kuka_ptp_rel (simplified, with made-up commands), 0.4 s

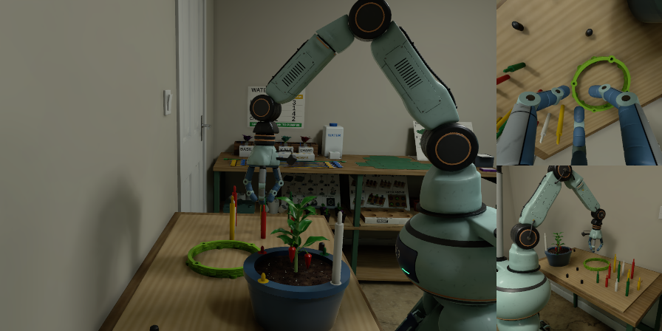R joints 13 21 109 12 43 -48, 443 -73 945, 2 11 -99, 89 45 6, 34, tips 0 -25 147, 22 13 146, -22 12 147. Torso joints 272. Base. Camera 458 1079 1257, 2 -98 -19, -100 -3 2

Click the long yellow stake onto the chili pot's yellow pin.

PTP_REL {A1 4.76, A2 6.26, A3 -16.34, A4 -5.00, A5 9.25, A6 10.31}
GRIP(34.6)
